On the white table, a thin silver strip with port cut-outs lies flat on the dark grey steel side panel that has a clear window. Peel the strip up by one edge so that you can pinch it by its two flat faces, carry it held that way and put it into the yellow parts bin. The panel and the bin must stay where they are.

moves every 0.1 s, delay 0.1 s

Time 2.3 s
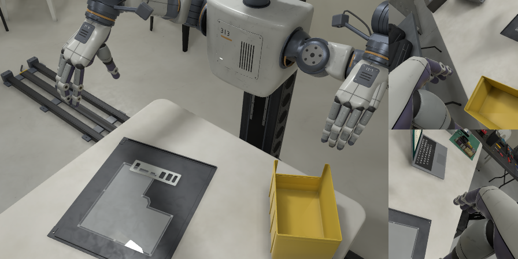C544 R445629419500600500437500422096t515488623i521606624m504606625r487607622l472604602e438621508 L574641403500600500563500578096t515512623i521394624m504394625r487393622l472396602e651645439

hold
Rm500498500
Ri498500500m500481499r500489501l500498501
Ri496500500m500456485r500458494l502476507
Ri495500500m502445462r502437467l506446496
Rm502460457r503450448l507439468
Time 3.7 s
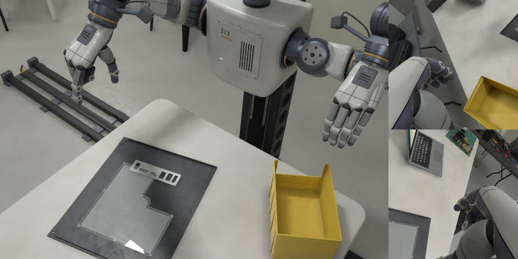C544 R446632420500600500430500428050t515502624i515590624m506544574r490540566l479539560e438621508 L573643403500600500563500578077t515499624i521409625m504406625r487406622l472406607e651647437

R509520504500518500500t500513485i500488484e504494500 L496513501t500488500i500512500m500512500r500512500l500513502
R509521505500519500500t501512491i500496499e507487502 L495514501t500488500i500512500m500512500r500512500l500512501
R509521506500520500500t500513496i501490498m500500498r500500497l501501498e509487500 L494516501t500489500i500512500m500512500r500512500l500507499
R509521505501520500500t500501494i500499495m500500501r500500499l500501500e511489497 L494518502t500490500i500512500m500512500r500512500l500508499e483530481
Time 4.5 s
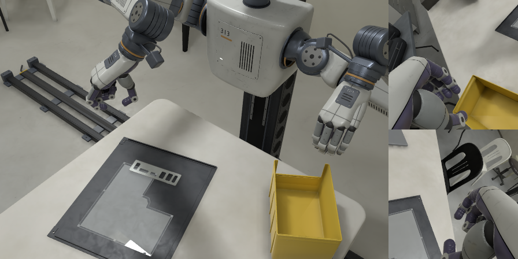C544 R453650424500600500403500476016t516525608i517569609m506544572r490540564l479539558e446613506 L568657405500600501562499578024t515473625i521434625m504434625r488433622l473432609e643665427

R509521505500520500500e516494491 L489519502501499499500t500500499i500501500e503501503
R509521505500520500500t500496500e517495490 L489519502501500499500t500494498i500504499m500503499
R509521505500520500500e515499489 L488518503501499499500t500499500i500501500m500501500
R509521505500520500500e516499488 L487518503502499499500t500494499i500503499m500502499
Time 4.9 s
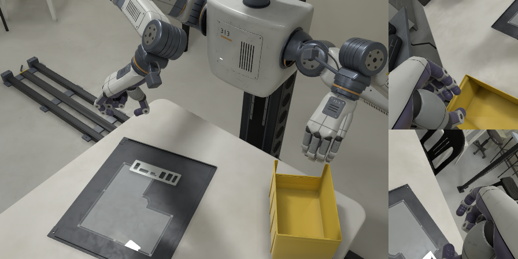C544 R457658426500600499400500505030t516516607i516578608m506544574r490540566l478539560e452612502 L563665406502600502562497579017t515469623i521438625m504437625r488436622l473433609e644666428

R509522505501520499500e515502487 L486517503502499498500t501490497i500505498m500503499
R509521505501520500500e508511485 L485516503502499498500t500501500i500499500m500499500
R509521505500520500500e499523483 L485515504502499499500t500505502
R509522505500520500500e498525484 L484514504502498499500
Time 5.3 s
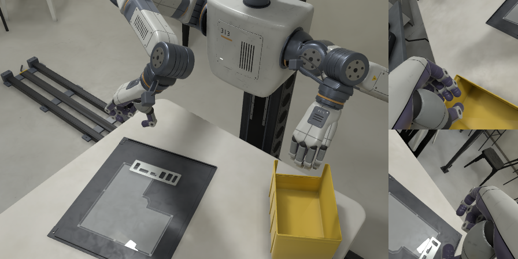C544 R461667428500600500406500533030t516516607i516578608m506544574r490540566l478539560e455616496 L558671407505600505560493580015t515468623i521438625m504437625r488436622l473433609e648651433

R508522505500520500500e504517487 L482514504503498498500
R509521505500520500500e510507490 L481512504503498498500
R509521505500520500500e511505491 L481511504503498498500
R510521505500520499500e510506491 L480510504504498498500
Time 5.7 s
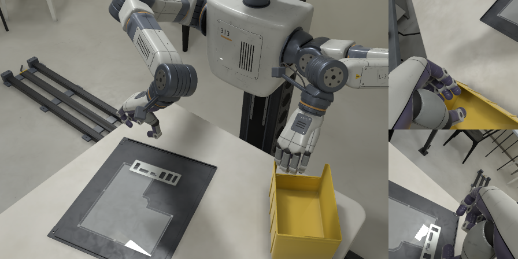C544 R465676430500600500419500559030t516516607i516578608m506544574r490540566l478539560e458621492 L551677409508599509557487581019t515471625i521437625m504436625r488436622l473433609e644629436

R508521505500520499500e507508491 L480509504504497497500
R508521505500520500500e505510492 L479508504504497497500
R509522505501520500500e504512492 L479507505504497497500
R509522506501520500500e502513493 L479507505504498497500
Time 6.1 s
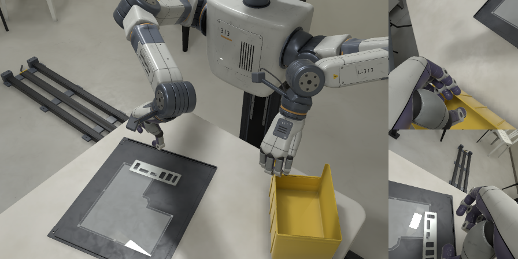C544 R468685432500600500439500579030t516516607i516578608m506544574r490540566l478539560e461625488 L542680411513598516553480582019t515471625i521437625m504436625r488436622l473433609e631614434

R509521505500520499500 L479507504504498497500
R509521505500520500500 L480508504504497497500
R509521505500520500500e495519495 L479507504504497497500
R509522505500520500500e492522496 L479507505504497497500
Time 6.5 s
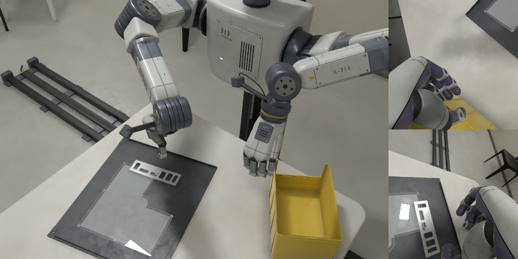C544 R472694434499600500464500593030t516516607i516578608m506544574r490540566l478539560e460631486 L534683413517596522549473583019t515471625i521437625m504436625r488436622l473433609e618606431

R508522505500520499500e488525498 L479507505504497497500e469492491
R508521505500520499500e486527499 L479507505504497497500e472499487
R509521505500520500500e485529500 L480508504504498497500e474505485
R509521505500520500500e486530501 L480508504504498497500e475508484
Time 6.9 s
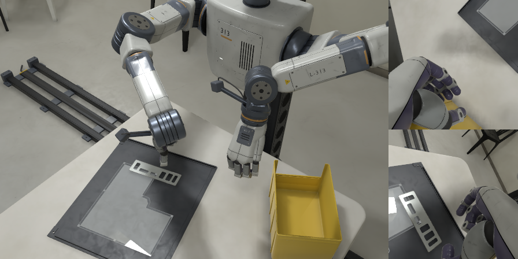C544 R476703436500600500493500600030t516516607i516578608m506544574r490540566l478539560e455642485 L525686415520594528544466583019t515471625i521437625m504436625r488436622l473433609e606605426

R509522505500520500500e486530503 L481507504504497497500e476510485
R508521505500520500500e487525504 L482506504503497497500e479511486
R509522506500519500500e490516505 L484505504503498497500e481510488
R509523505500519500500e490510505 L486504503503498498500e483509490
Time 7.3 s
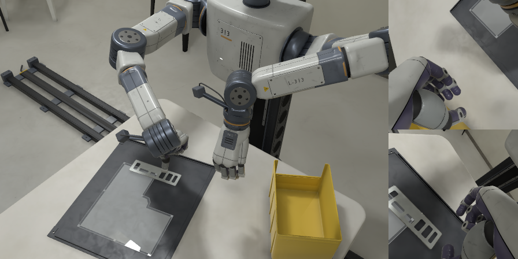C544 R479712438500600500521500598030t516516607i516578608m506544574r490540566l478539560e450652486 L518689417524591533540460582019t515471625i521437625m504436625r488436622l473433609e597609420

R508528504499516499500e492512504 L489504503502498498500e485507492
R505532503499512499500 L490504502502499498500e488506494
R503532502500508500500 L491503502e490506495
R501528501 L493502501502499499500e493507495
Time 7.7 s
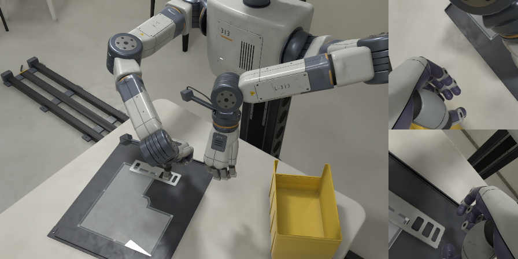C544 R482724440500600500539500592030t516516607i516578608m506544574r490540566l478539560e448658488 L514690418525590536537456582019t515471625i521437625m504436625r488436622l473433609e591611418

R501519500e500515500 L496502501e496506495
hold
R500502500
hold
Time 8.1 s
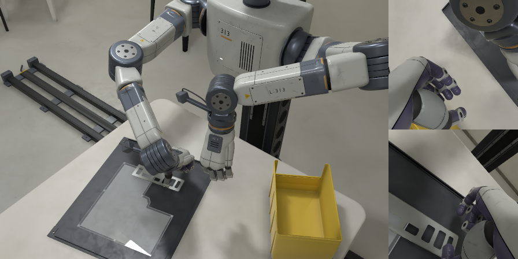C544 R482729440500600500539500592030t516516607i516578608m506544574r490540566l478539560e448662488 L513691418525589538536455582019t515471625i521437625m504436625r488436622l473433609e590613416

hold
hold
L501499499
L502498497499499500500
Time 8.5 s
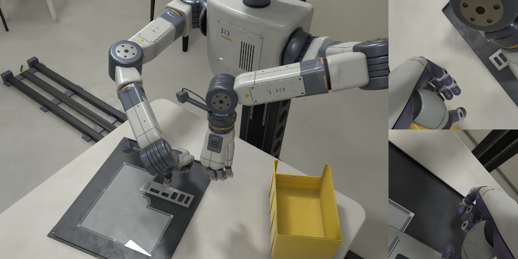C544 R482729440500600500539500592030t516516607i516578608m506544574r490540566l478539560e448662488 L513691418525589538536455582019t515471625i521437625m504436625r488436622l473433609e590613416

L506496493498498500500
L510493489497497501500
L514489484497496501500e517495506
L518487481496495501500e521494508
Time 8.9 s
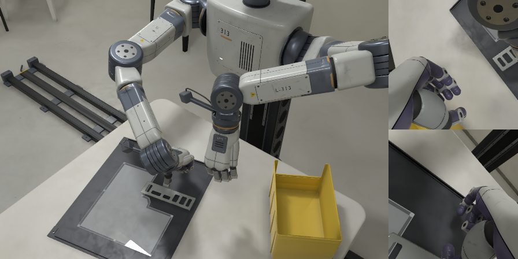C544 R482729440500600500539500592030t516516607i516578608m506544574r490540566l478539560e448662488 L516688414523591536533458585019t515471625i521437625m504436625r488436622l473433609e595612418

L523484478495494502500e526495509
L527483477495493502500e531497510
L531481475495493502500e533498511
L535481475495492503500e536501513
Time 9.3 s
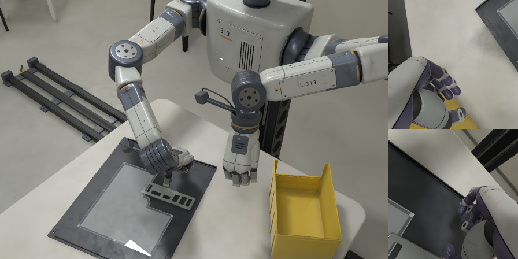C544 R482729440500600500539500592030t516516607i516578608m506544574r490540566l478539560e448662488 L527681404517593531526465590019t515471625i521437625m504436625r488436622l473433609e607611422

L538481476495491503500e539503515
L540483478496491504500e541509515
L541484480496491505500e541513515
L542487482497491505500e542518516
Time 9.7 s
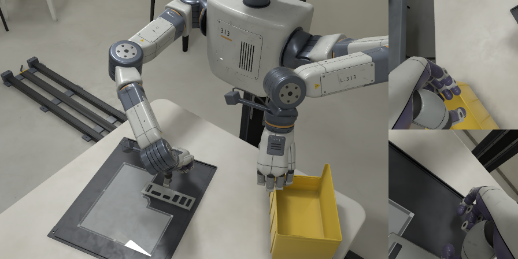C544 R482729440500600500539500592030t516516607i516578608m506544574r490540566l478539560e448662488 L543674395507596527516472595019t515471625i521437625m504436625r488436622l473433609e624614428

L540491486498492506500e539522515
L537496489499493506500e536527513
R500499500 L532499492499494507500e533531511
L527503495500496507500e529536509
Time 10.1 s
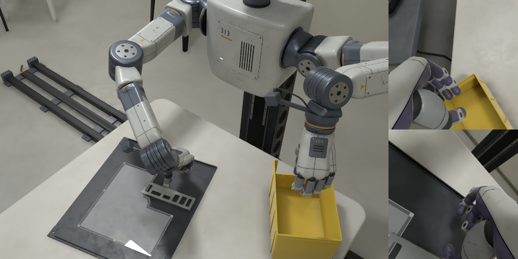C544 R482729440500600500539500592030t516516607i516578608m506544574r490540566l478539560e448662488 L558671390495597525509475596019t515471625i521437625m504436625r488436622l473433609e640625433

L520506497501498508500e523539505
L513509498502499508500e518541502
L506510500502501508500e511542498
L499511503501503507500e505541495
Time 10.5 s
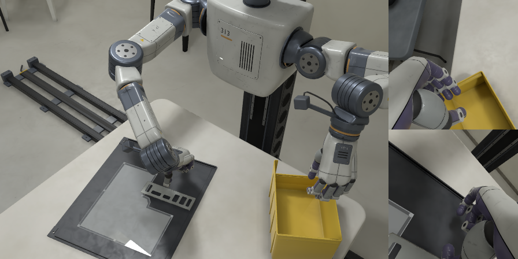C544 R482729440500600500539500592030t516516607i516578608m506544574r490540566l478539560e448662488 L563674389483595527510474596019t515471625i521437625m504436625r488436622l473433609e648643434

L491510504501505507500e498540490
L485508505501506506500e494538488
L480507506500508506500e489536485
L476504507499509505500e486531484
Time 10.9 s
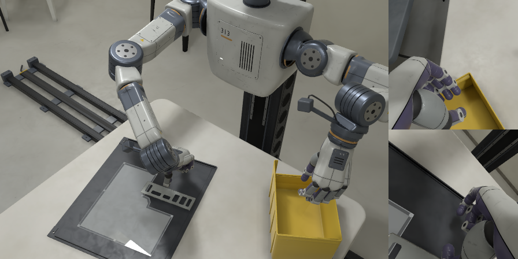C544 R482729440500600500539500592030t516516607i516578608m506544574r490540566l478539560e448662488 L558678391477593530521475594019t515471625i521437625m504436625r488436622l473433609e646659430

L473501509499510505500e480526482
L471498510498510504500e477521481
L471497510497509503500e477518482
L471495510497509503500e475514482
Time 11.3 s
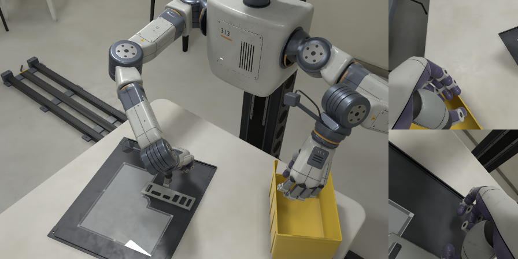C544 R482729440500600500539500592030t516516607i516578608m506544574r490540566l478539560e448662488 L546677395476592530535479591019t515471625i521437625m504436625r488436622l473433609e637668423

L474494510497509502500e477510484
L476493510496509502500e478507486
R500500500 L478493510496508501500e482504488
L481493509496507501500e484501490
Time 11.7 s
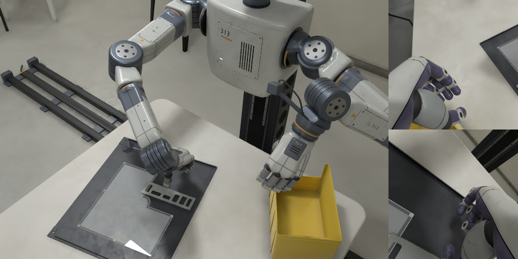C544 R482729440500600500539500592030t516516607i516578608m506544574r490540566l478539560e448662488 L536675399477593529547485587019t515471625i521437625m504436625r488436622l473433609e628672416

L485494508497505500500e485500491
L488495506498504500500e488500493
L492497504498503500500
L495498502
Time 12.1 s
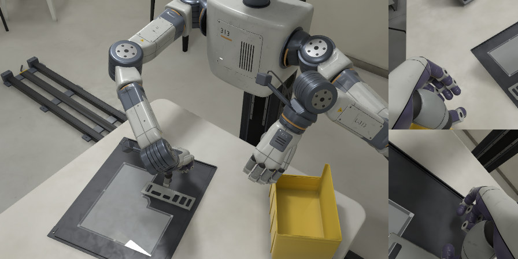C544 R482729440500600500539500592030t516516607i516578608m506544574r490540566l478539560e448662488 L530673402479594526552488584019t515471625i521437625m504436625r488436622l473433609e623671413

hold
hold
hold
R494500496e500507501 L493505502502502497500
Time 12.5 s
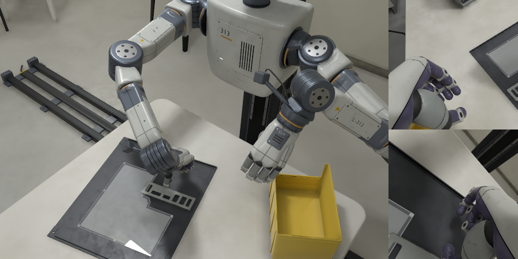C544 R482729440500600500539500592030t516516607i516578608m506544574r490540566l478539560e448662488 L530673402479594526553488584019t515471625i521437625m504436625r488436622l473433609e622672413

R486501493e501511500 L485510505505503493500
R478502489e503508499 L476517507508504488500
R474502486 L471521508509504486500e455501484
R475502486 L468524510510505484500e455494485
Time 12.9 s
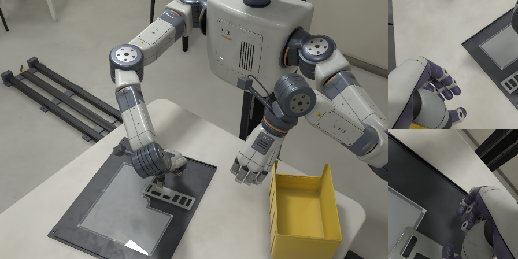C544 R474729436500600500539500592030t516516607i516578608m506544574r490540566l478539560e450665487 L522679405494593536554472580019t515471625i521437625m504436625r488436622l473433609e608673408

R477502487499501500500 L469523510510505484500e458488488
R481501490 L470523510510505484500e460485491
R485501493 L472522509509504486500e465483493
R492501496 L477518507507503489500e472486496
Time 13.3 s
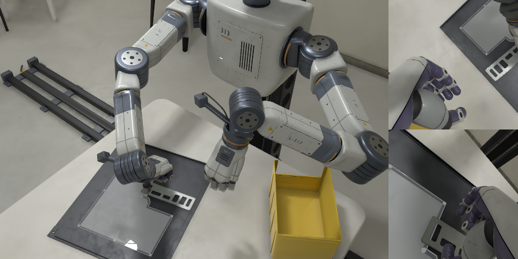C544 R466730432501600500540500592030t516516607i516578608m506544574r490540566l478539560e453666485 L511688409518586548550450570019t515471625i521437625m504436625r488436622l473433609e591667403

L484512505505502492500e479489498
L492505503e489493499
R501501500500500500500 L498503501e499496499
L500500499500500500500e500499500
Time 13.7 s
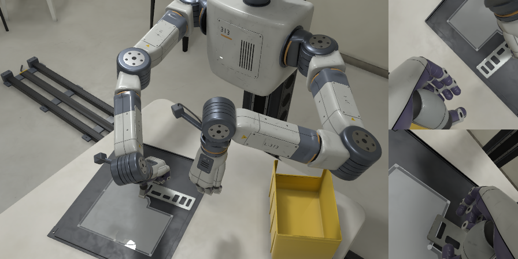C544 R465730431500600500540500592030t516516607i516578608m506544574r490540566l478539560e454667484 L507692411525582552548443567019t515471625i521437625m504436625r488436622l473433609e586664403

L500499499
hold
R500501501
hold
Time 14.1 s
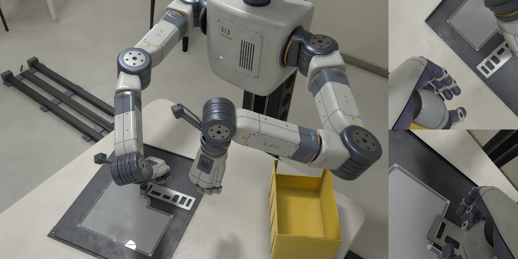C544 R465730431500600500540500592030t516516607i516578608m506544574r490540566l478539560e454666484 L507691411525582552548443567019t515471625i521437625m504436625r488436622l473433609e585664403

R499503500
R497508500500499500500
R497512501
R498513500
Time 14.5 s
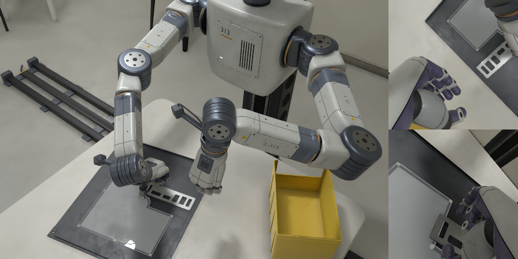C544 R464733431500600500539500592030t516516607i516578608m506544574r490540566l478539560e455667484 L507691411525582552548443567019t515471625i521437625m504436625r488436622l473433609e585664403

R499511500
R500506500
R500503500
R501502500
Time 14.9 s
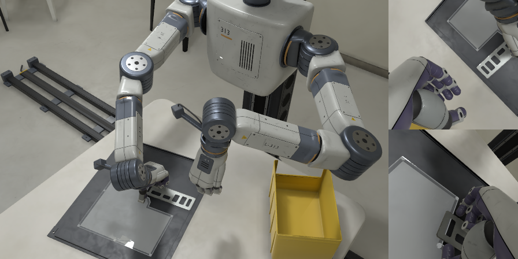C544 R464736431500600500539500592030t516516607i516578608m506544574r490540566l478539560e456669484 L507691411525582552548443567019t515471625i521437625m504436625r488436622l473433609e585664403

R500502500
R500503500
Rt501511499i501490500
Rt500502500i500497499m500500499l501500499
Rt500506498i501494498m500500497r500500497l501500497
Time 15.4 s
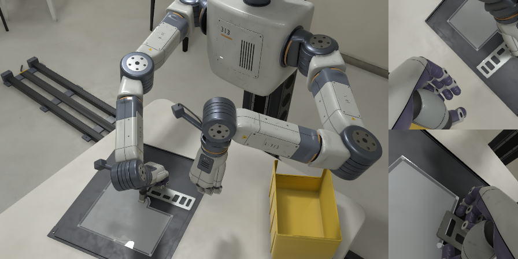C544 R464736431500600500539500592024t516520607i516574607m506544574r490540566l478539560e456669484 L507691411525582552548443567019t515471625i521437625m504436625r488436622l473433609e585664403

R500502500t500505498i501495498
Ri501494499m500500497r500500497l500500497
Rt501506499i501493499m500500497r500500497l500500498
Rt500507499m500500497r500500497l500500498
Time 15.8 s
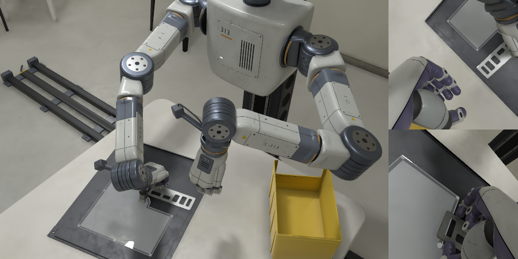C544 R464736431500600500539500592024t516520606i517574607m506544571r490540563l479539556e456669484 L507691411525582552548443567019t515471625i521437625m504436625r488436622l473433609e585664403

Ri501492498m500500497r500500497l501501498
hold
R499501501499500502500t500508498m500500497r500501497l500501498
R499500502496501504500e484499508
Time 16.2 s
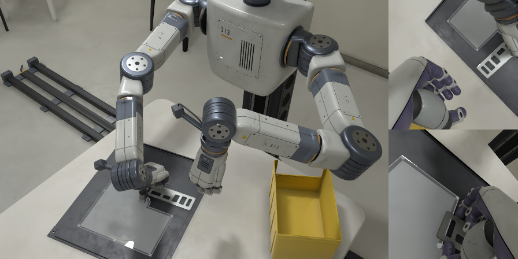C544 R464736431500600500539500592024t516520607i517574607m506544567r490540559l479540554e455669484 L507691411525582552548443567019t515471625i521437625m504436625r488436622l473433609e585664403

R498498503493501506500m500500497l500500498
R497496505491501507500m500500497r499501498l500501498
R497495506489501508500
R498495506488501508500
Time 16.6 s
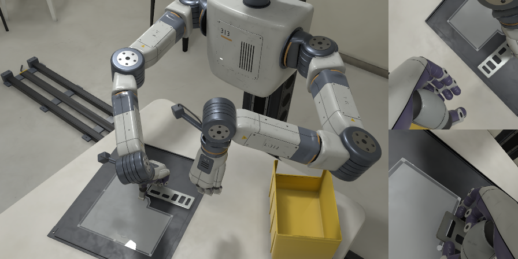C544 R463735432491599489540513591024t516520607i517573607m506544564r490541557l478541552e445666490 L506691411525582552548443567019t515471625i521437625m504436625r488436622l473433609e585665403

R499495506488501508500m500501499r500502499 L494503500500500499500e495495500
R498495507487501509500e477493519 L483509499501501497500e484491500
R498494507487501509500 L469516499503502495500e467492500
R497495508487501508500 L457522499504502493500
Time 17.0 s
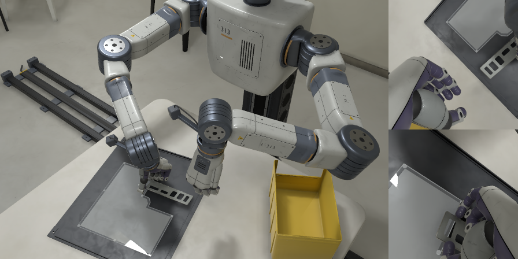C544 R462733434478593472538535586024t516520607i517573607m506545562r490543556l478542551e436662497 L502694411528580553547441566019t515471625i521437625m504436625r488436622l473433609e579663403

R497493506487500509500 L449524498505502493500
R498495507486500509500 L447527498505502492500
R500496508487500508500 L448528499505502492500
R500497507489500507500 L451527499504502492500
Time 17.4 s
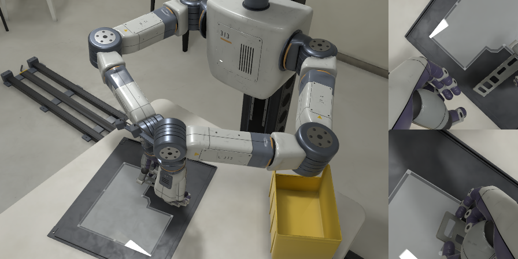C544 R461730436467583455532555577024t516520607i517573607m506545562r490543556l478542551e430658504 L482703410538572558541431559019t515471625i521437625m504436625r488436622l473433609e552664408

R499496506489500507500 L456527504504502493500
R499496506490500508500 L468530518504502492500
R499497506490499507500 L482531532504502492500e470511523
R500498505491499506500 L499528538503502494500
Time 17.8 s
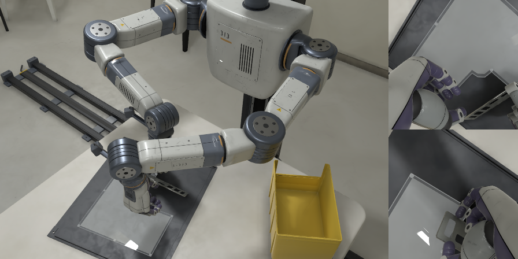C544 R460729439459571443526569568024t516520607i517573607m506545562r490543556l478542551e428655507 L467714415548563561535423553019t515471625i521437625m504436625r488436622l473433609e532668420

R500498504493500505500 L510522535502501497500
L514518527502500498500
R500499500499500501500 L511513518
L508511513
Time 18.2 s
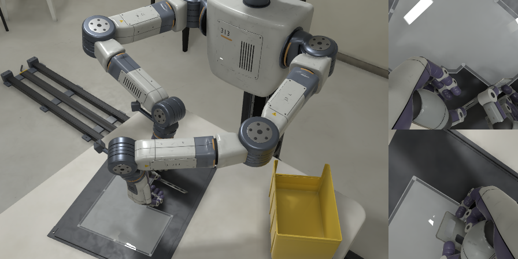C544 R460728440455564437521576562024t516520607i517573607m506545562r490543556l478542551e427654508 L470723428552559562531419550019t515471625i521437625m504436625r488436622l473433609e536674418

L507508509
L504504505
hold
hold
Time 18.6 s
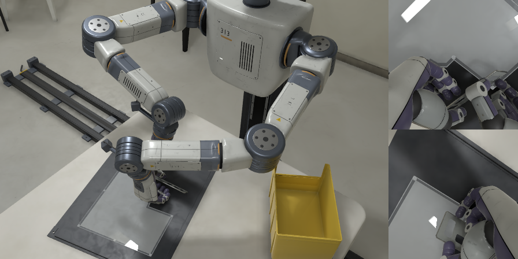C544 R460728440455564437521576562024t516520607i517573607m506545562r490543556l478542551e427654508 L473726431552559562531419550019t515471625i521437625m504436625r488436622l473433609e539676417

Lt500494499i500504500m500504500r500505500l500505500
hold
Lt500494500i500504500m500505500r500506500l500505500
Li500504500m500505500r500506500l500506500
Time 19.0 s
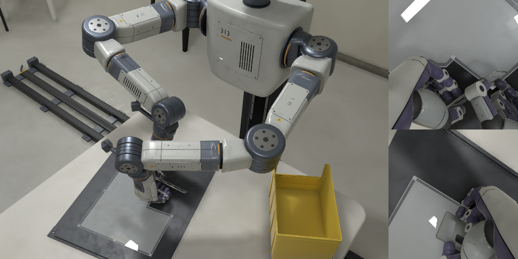C544 R460728440455564437521576562024t516520607i517573607m506545562r490543556l478542551e427654508 L473726431552559562531419550010t515465624i521441625m504440625r488441622l473438609e539676417

Lt500497500i500504500m500505500r500505500l500506500
Lt500496500i500504500m500505500r500506500l500506500
Lt500496500i500504500m500505500l500505500
Lt499496500i500504500m500505500
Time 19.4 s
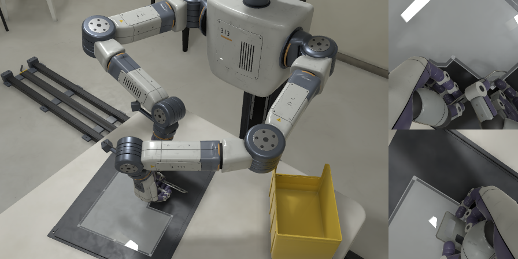C544 R460728440455564437521576562024t516520607i517573607m506545562r490543556l478542551e427654508 L473726431552559562531419550002t515462625i521445625m504446625r487447622l472445610e539676417

Lt500499500m500502500l500503500
Lt500493498i500502499m500501499r500502499
Lt501487495i500504498m500502498r500502499
Lt501484494i499505497m500503498r500502499
hold
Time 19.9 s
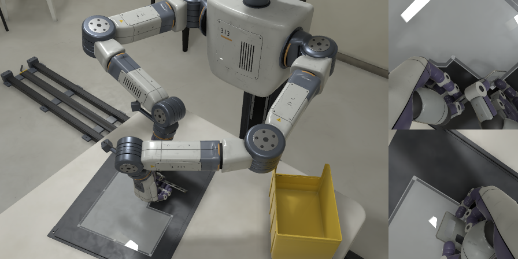C544 R460728440455564437521576562024t516520607i517573607m506545562r490543556l478542551e427654508 L473726431552559562531419550000t515460624i521447625m504447625r487449622l472448610e539676417

Li499507498m500504498r501503499l500502500
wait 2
Lm501504498
Rt501505498i501495499
Rt500501500i500499500
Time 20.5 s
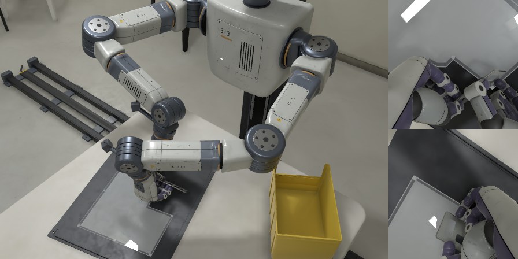C544 R460728440455564437521576562024t516520607i517573607m506545562r490543556l478542551e427654508 L473726431552559562531419550000t515461624i520447625m504447625r488449622l472450610e539676417

Rt500498500i500502500
Rt498496501i500504500
Rt499493503i499506503m500499502r500499501l500499501
Ri499505503m500499506r500499502l500500503
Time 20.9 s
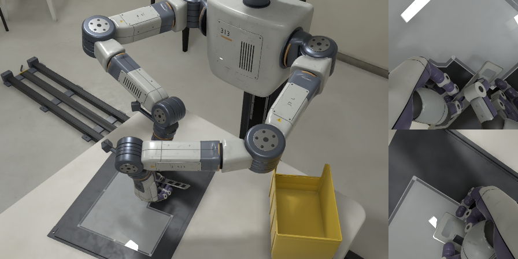C544 R460728440455564437521576562030t515516608i516577608m506545563r490543556l478541551e427654508 L473726431552559562531419550000t515460624i520446626m504448625r488450621l472450610e539676417

Rm500500507r500498506l500499503
Ri499503501m500500506r500499504l501498506
R501499502i499503501m500500506r500499507
R506493508i499504501r500499505l500500503
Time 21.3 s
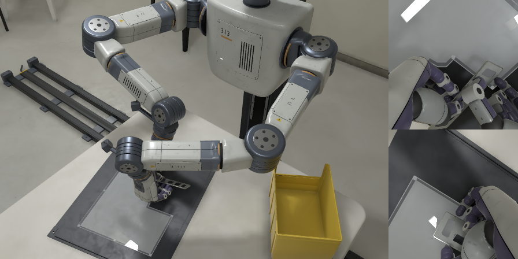C544 R460727440455564437521576562033t515513610i516579610m506544571r490541562l479539557e427654508 L473726431552559562531419550000t515460624i520446626m504448625r488450621l472450610e539676417

R509485515500499501500r500499503l500500502 L499496499
R510476522501497502500i500501500m500500501r500500502 L498487497e497485498
R506471526502494502500i500499500r500500501 L495476494e495477499
R496470524503489504500 L494467492i500508496m500503499r500501500e495470499
